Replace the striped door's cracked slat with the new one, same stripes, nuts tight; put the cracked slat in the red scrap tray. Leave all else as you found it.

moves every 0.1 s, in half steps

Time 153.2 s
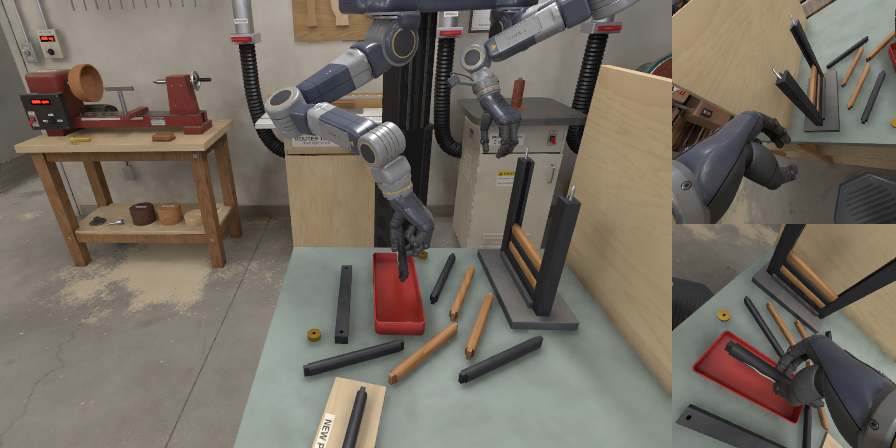C528 R529615433471596503595529493012t514533625i524560625m505559626r490543555l478542551e470551488 L599582502500600500452500587033t515477624i523429625m506430625r490459566l478461559e646494497

R456582500499500506500
R477568500
R491546502500500503500
R500522503
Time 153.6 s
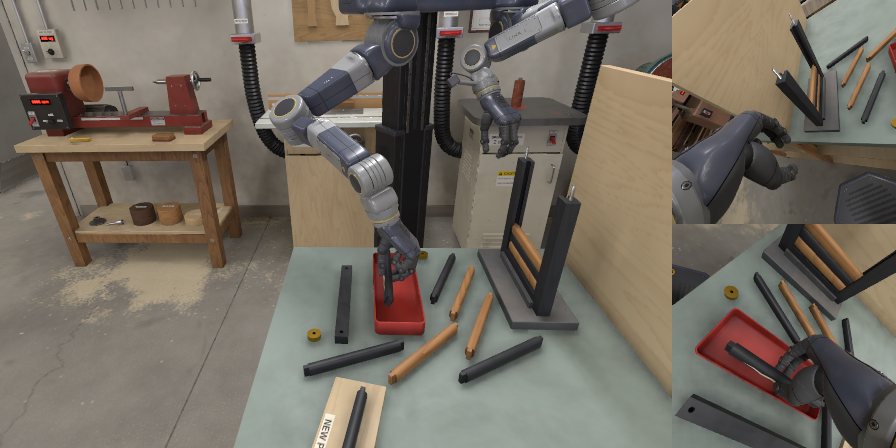C528 R524628433469595503595531493012t514533625i524560625m505559626r490543555l478542551e472556492 L599582502500600500452500587033t515477624i523429625m506430625r490459566l478461559e647494497

hold
hold
hold
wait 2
R500498500
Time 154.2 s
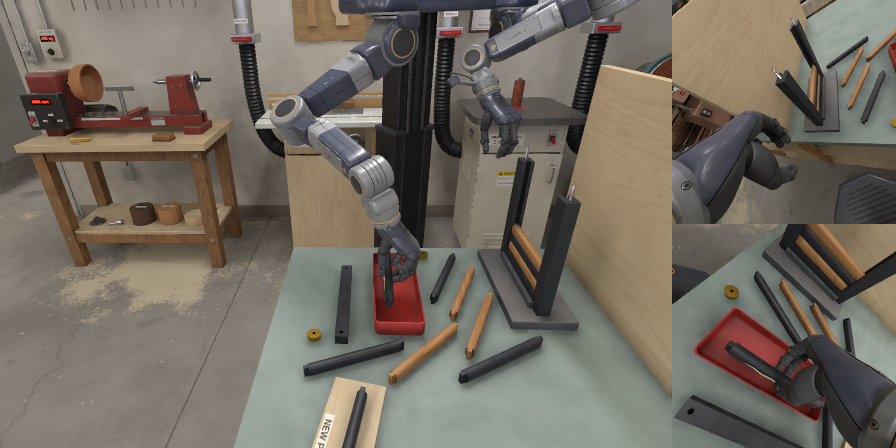C528 R525628433469595502595531493012t514533625i524560625m505559626r490543555l478542551e473557492 L599582502500600500452500587033t515477624i523429625m506430625r490459566l478461559e646494497

hold
hold
hold
R502508506
R503522507e503504500
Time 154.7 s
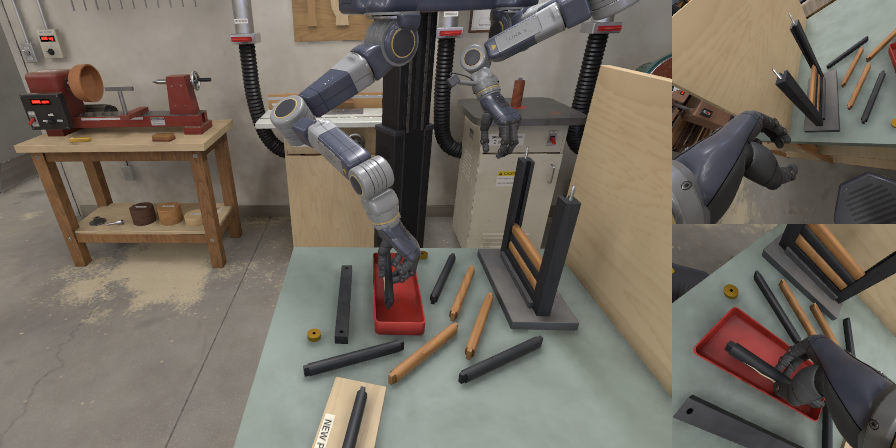C528 R525628433469595502595531493011t514533625i524560625m505559626r490543555l478542551e473557492 L599582502500600500451500587033t515477624i523429625m506430625r490459566l478461559e646494497

R502530506500502500500
R503532503
R503530503
R503524503
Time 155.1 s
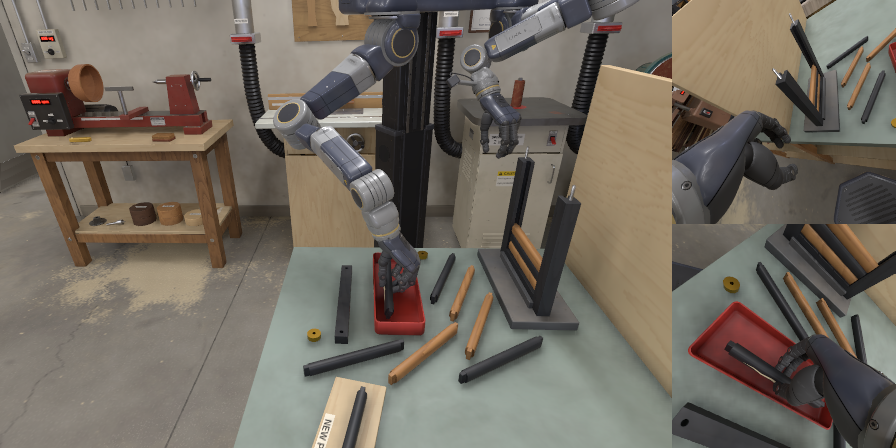C528 R525636433469595503595531493012t514533625i524560625m505559626r490543555l478542551e474559492 L599582502500600500452500587033t515477624i523429625m506430625r490459566l478461559e646494497

R500512503
hold
R500498503
hold
Rt501517494i498492497m500491496
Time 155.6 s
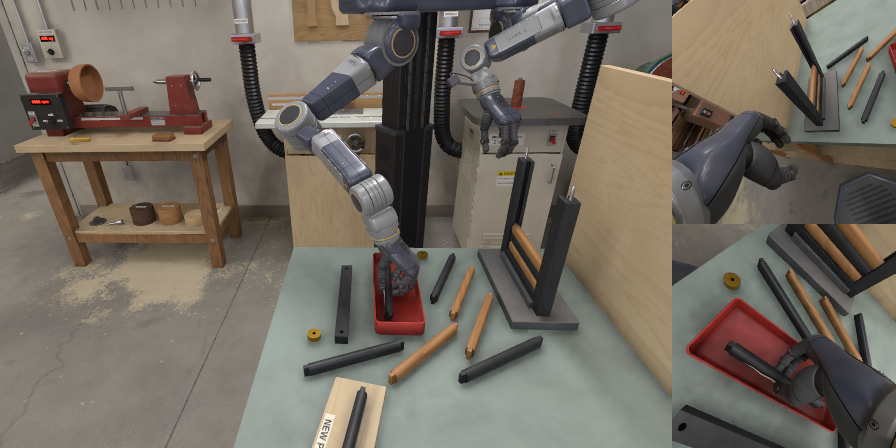C528 R525638433469595503595531493012t514533625i524560625m505559626r490543555l478542551e475560492 L599582502500600500452500587033t515477624i523429625m506430625r490459566l478461559e646494497

R501496502t500506499i499497499m500497499
Rt500499500i500501500m500501500
Rt500498500i501502500m500502500
R501496502t500497500i501504500m500503500
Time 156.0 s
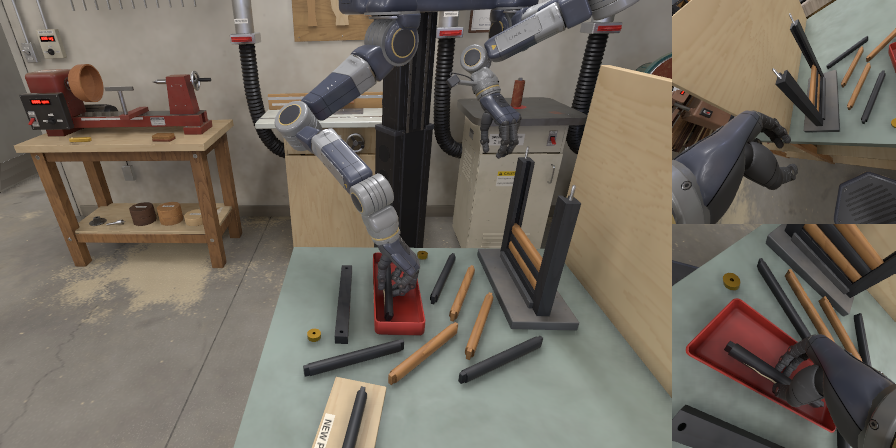C528 R525638433469595503595531493016t514530625i524562625m506562626r490543555l478542551e475560492 L599582502500600500451500587033t515477624i523429625m506430625r490459566l478461559e646494497

R501484502t500497500i500504500m500504500
R500470503t500497500i500502500
R500456503t501499499m500502499r500498504l500499503
R501450504
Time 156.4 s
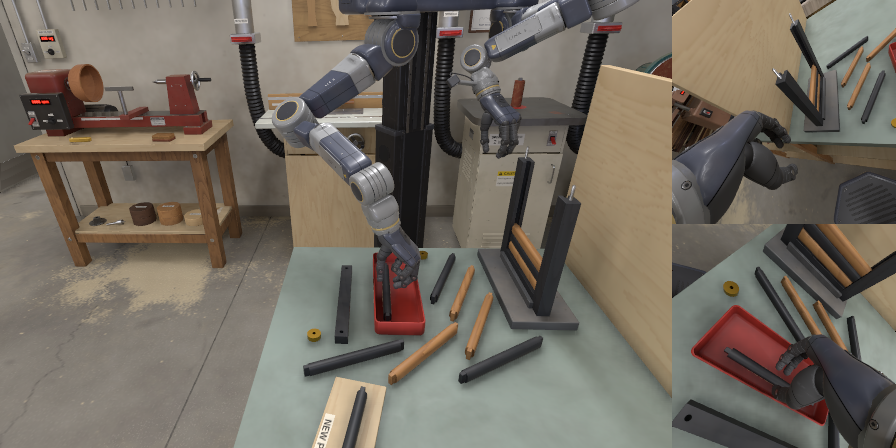C528 R525631433469595503595531492022t514528625i524564625m506565626r490542557l478541552e473558492 L599582502500600500452500587033t515477624i523429625m506430625r490459566l478461559e646494497

R503466503t501501499r500498507l501498506
Rt500501500m501500500r500500504l501499503
R501498502r500500504l500500503
Rr500500502l500500502
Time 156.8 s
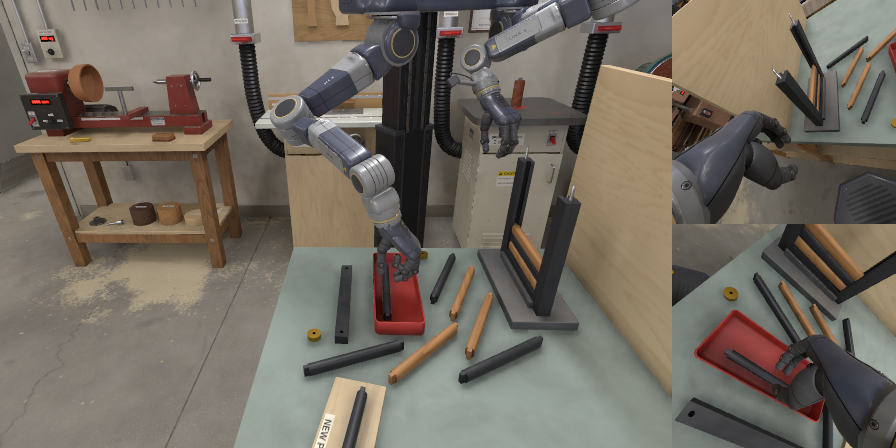C528 R525628433469595503595531493021t515529624i524564625m506565625r490541563l478540557e472557492 L599582502500600500452500587033t515477624i523429625m506430625r490459566l478461559e646494497

R501496502499500498500r500500502
R515490496497506497500r500500502
R533482486497512493500l501500501e506502488
R553474473496518485500r500499501e512506483
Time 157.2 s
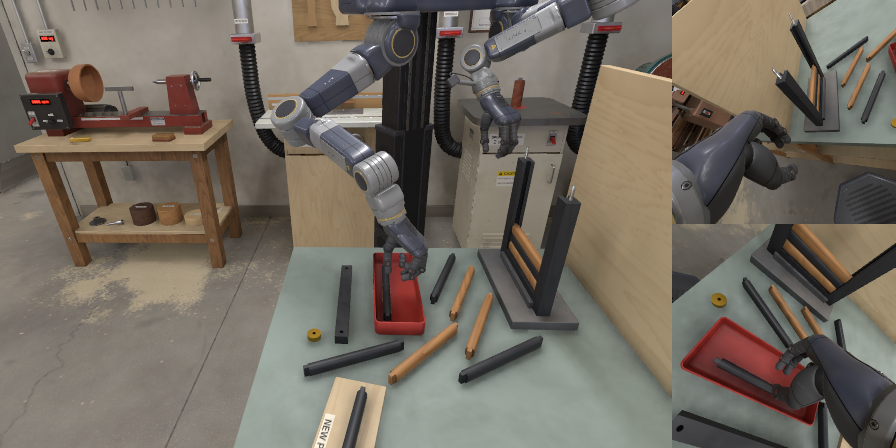C528 R530625431473596503595527486021t515529624i524564625m507565625r490541565l479540558e473557491 L599582502500600500452500587033t515477624i523429625m506430625r490459566l478461559e646494497

R566464464495526481500r500499501e517514483
R575460463494530479500l500499501e522520482
R579460462492530478500e523520481
R575460463491528479500
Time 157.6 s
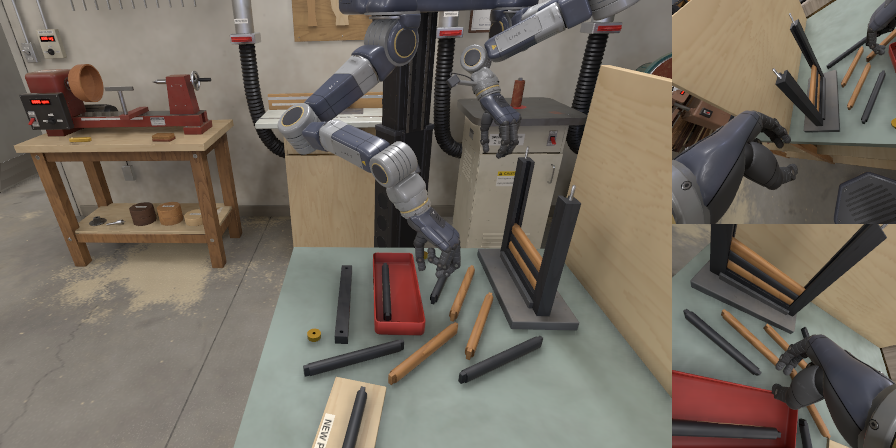C528 R545618423487599503594513467021t515529624i524564625m507565625r490540566l479539559e477560487 L599582502500600500451500587033t515477624i523429625m506430625r490459566l478461559e646494497

R570464466492526481500
R554472474495520484500
R536480484497514490500
R518488493496508495500
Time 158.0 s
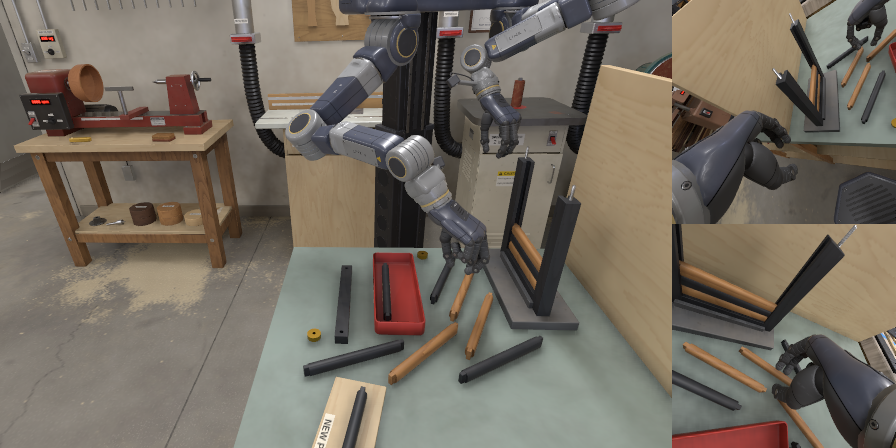C528 R558612416499600500588501452021t515529624i524564625m507565625r490540566l479539560e482564484 L599582502500600500452500587033t515477624i523429625m506430625r490459566l478461559e646494497

hold
R500500503
hold
hold
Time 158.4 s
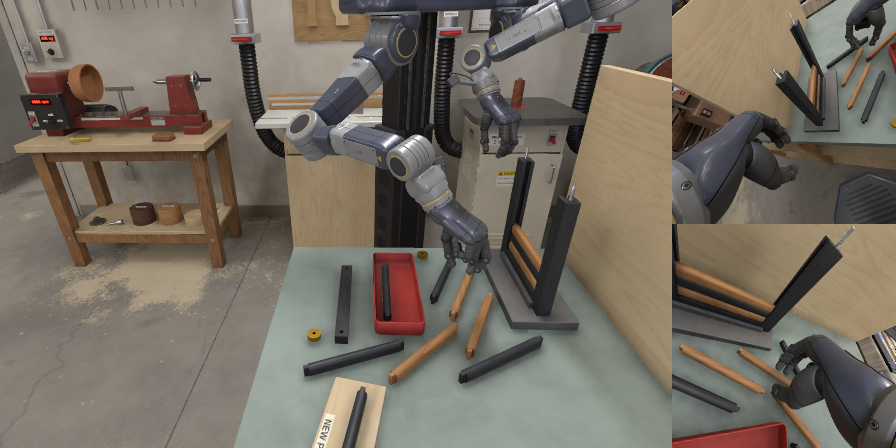C528 R558612416500600499587500452021t515529624i524564625m507565625r490540566l479539560e482564484 L599582502500600500452500587033t515477624i523429625m506430625r490459566l478461559e646494497

B497498502
B493494505
B488488508
B483484511
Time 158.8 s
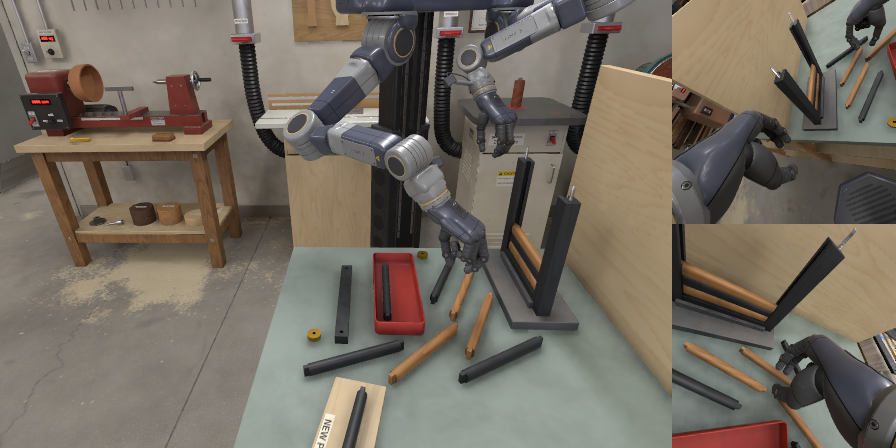C528 R556612417499600499588500453021t515529624i524564625m507565625r490540566l479539560e480564484 L596582504499600500450499587033t515477624i523429625m506430625r490459566l478461559e643494499

B478479515
B474475518
R500498503 B470471521
B466468524
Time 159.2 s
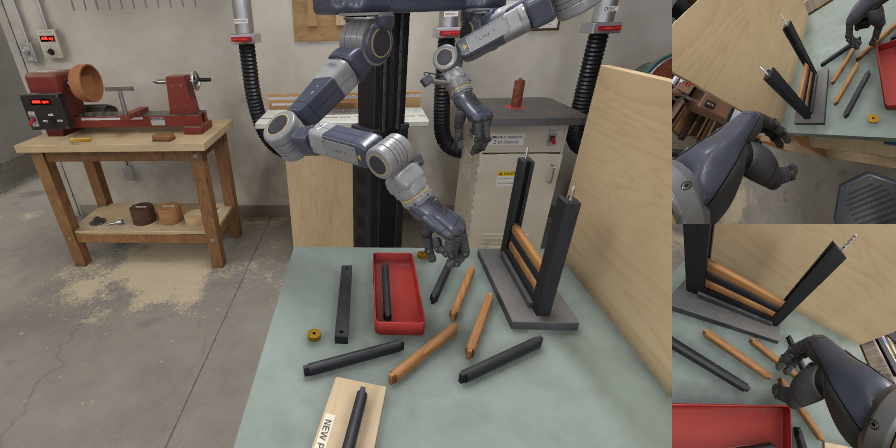C528 R548612422500600499591500458021t515529624i524564625m507565625r490540566l479539560e469564484 L583582511500600500445499584033t515477624i523429625m506430625r490459566l478461559e632494507

B463464527
B460461529
B457458531
B454455532
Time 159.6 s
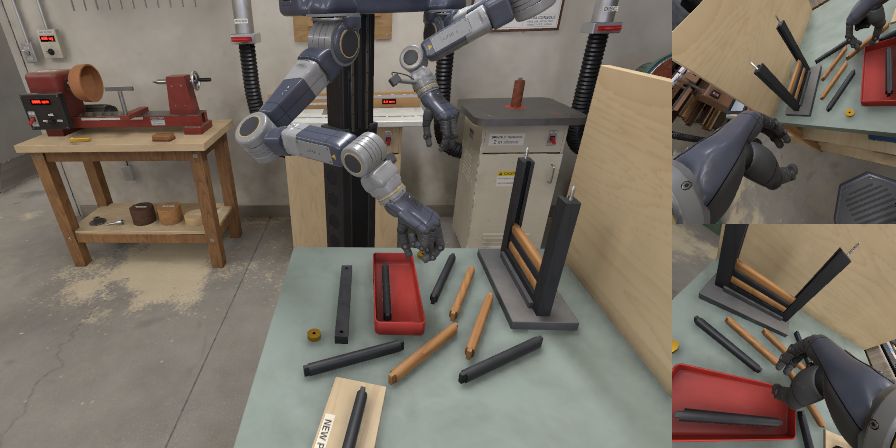C528 R536612428500600499594500467021t515529624i524564625m507565625r490540566l479539560e452564482 L563582519500600500438499578033t515477624i523429625m506430625r490459566l478461559e613494520

B452453534
B451452535
B450451536
B449450537
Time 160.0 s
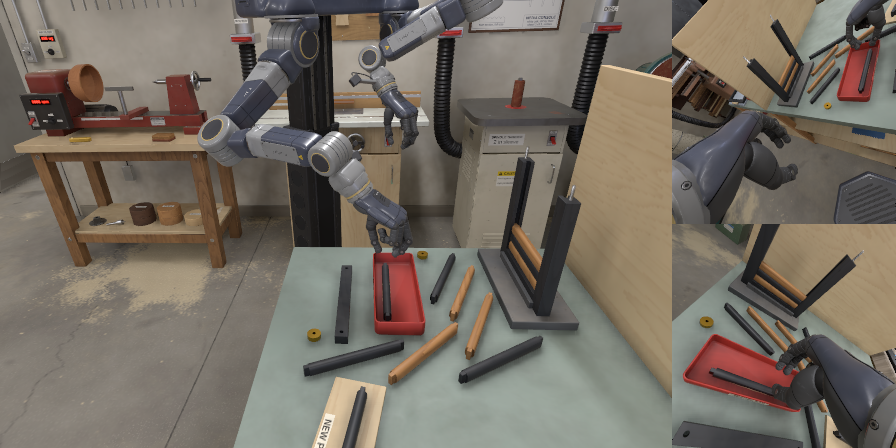C528 R521612433500600499597500477021t515529624i524564625m507565625r490540566l479539560e432564478 L537582527500600500430500571033t515477624i523429625m506430625r490459566l478461559e587494533

B448449537
B449449536
B450450536
B451452535
